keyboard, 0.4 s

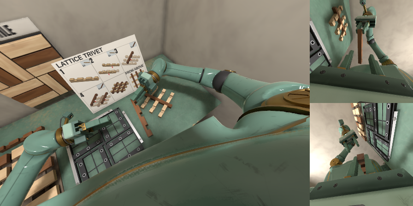R -92 404 255, -59 20 -78, 20 97 10, 19. L -189 389 143, 90 9 42, 17 -97 -16, 46. Base. Camera 568, 0 86 50, 100 0 0

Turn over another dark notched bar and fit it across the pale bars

R> a35 r15 s26 k5 j9 x10 L> d24 r1 w7 k8 q1 l8
